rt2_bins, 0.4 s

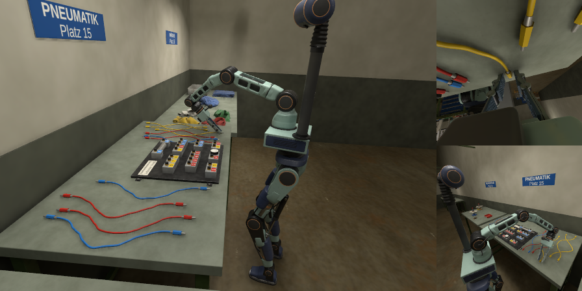R 478 -135 904, -66 -24 -71, 34 -94 0, 28. Base. Camera -123 1347 1445, 35 -86 -38, -92 -39 4

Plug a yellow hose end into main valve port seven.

0 128 128 128 128 128 128 255 128 128 128
